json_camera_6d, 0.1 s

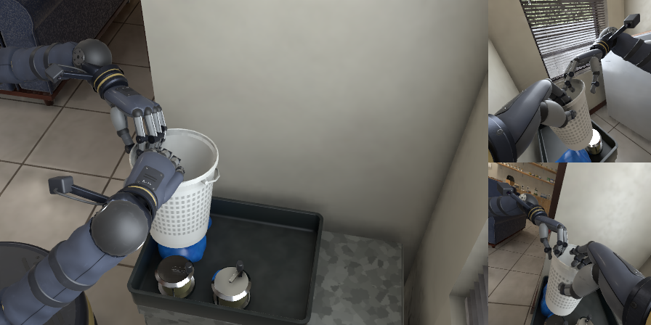R -169 33 921, -18 23 96, 42 -86 28, 59, tips 15 16 124, 21 103 125, 4 75 125, -12 76 121, -28 90 109. L -194 -12 981, 14 98 12, -78 4 63, 0, tips 14 -39 124, 19 -55 125, 3 -49 123, -12 -48 121, -27 -56 109. Camera 1408, 0 -71 -70
{"right": {"position": [-0.169, 0.033, 0.921], "rotation": [-0.890, -0.452, -0.065, 0.417, -0.863, 0.284], "gripper": 0.059, "thumb": [0.015, 0.016, 0.124], "index": [0.021, 0.103, 0.125], "middle": [0.004, 0.075, 0.125], "ring": [-0.012, 0.076, 0.121], "little": [-0.028, 0.090, 0.109]}, "left": {"position": [-0.194, -0.012, 0.981], "rotation": [-0.613, 0.180, -0.769, -0.777, 0.038, 0.629], "gripper": 0.000, "thumb": [0.014, -0.039, 0.124], "index": [0.019, -0.055, 0.125], "middle": [0.003, -0.049, 0.123], "ring": [-0.012, -0.048, 0.121], "little": [-0.027, -0.056, 0.109]}}

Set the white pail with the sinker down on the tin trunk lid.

{"right": {"position": [-0.169, 0.036, 0.923], "rotation": [-0.890, -0.451, -0.064, 0.417, -0.863, 0.284], "gripper": 0.054, "thumb": [0.015, 0.018, 0.124], "index": [0.021, 0.103, 0.125], "middle": [0.004, 0.070, 0.125], "ring": [-0.012, 0.071, 0.121], "little": [-0.028, 0.090, 0.109]}, "left": {"position": [-0.193, -0.013, 0.981], "rotation": [-0.615, 0.181, -0.767, -0.775, 0.041, 0.631], "gripper": 0.000, "thumb": [0.009, -0.063, 0.113], "index": [0.020, -0.039, 0.118], "middle": [0.004, -0.043, 0.119], "ring": [-0.012, -0.046, 0.120], "little": [-0.027, -0.055, 0.109]}}
